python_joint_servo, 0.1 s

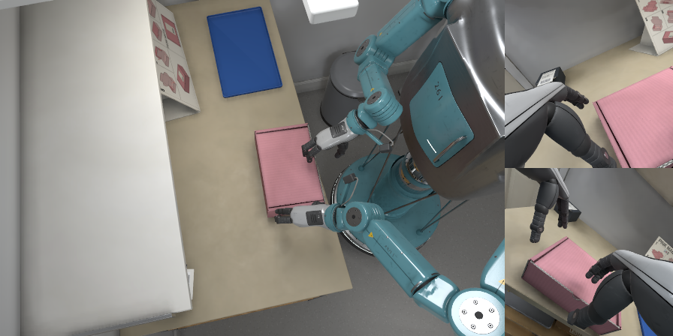R joints 25 11 -58 125 -13 -102 60, 385 -19 120, 10 8 -99, 99 -7 9, 66, tips 15 6 125, 21 87 126, 4 87 125. L joints 89 45 -114 114 30 -44 106, 485 113 117, -1 -37 -93, -100 1 1, 96, tips 15 12 123, 21 -106 124, 4 -106 126. Torso joints 349. Base. Camera 641 353 1135, -5 -35 -94, -98 21 -2
right.servo_j([0.439, 0.184, -1.011, 2.174, -0.234, -1.780, 1.054])
right.gripper.move(0.066)
right.move_thumb(0.015, 0.006, 0.125)
right.move_index(0.021, 0.087, 0.126)
right.move_middle(0.004, 0.087, 0.125)
left.servo_j([1.560, 0.781, -1.987, 1.982, 0.525, -0.761, 1.857])
left.gripper.move(0.096)
left.move_thumb(0.015, 0.012, 0.123)
left.move_index(0.021, -0.106, 0.124)
left.move_middle(0.004, -0.106, 0.126)
torso.move(0.349)
base.move(0.000, 0.000, 0.000)

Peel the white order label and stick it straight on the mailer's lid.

right.servo_j([0.441, 0.181, -1.011, 2.168, -0.234, -1.779, 1.054])
left.servo_j([1.559, 0.783, -1.988, 1.978, 0.526, -0.755, 1.855])
left.move_index(0.021, -0.105, 0.124)
base.move(0.001, 0.004, -0.011)
